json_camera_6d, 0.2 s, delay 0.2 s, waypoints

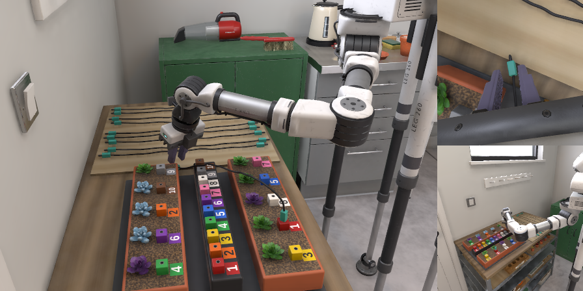R -115 32 1092, -23 70 67, 75 -32 58, 24. Base. Camera 609, -1 -87 -48
{"arm": {"position": [-0.115, 0.032, 1.092], "rotation": [-0.624, -0.637, 0.452, 0.747, -0.318, 0.583], "gripper": 0.024}, "base": [0.000, 0.000, 0.000]}

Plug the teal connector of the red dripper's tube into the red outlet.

{"arm": {"position": [-0.119, 0.053, 1.108], "rotation": [-0.622, -0.642, 0.449, 0.750, -0.321, 0.578], "gripper": 0.024}, "base": [0.001, 0.000, 0.000]}
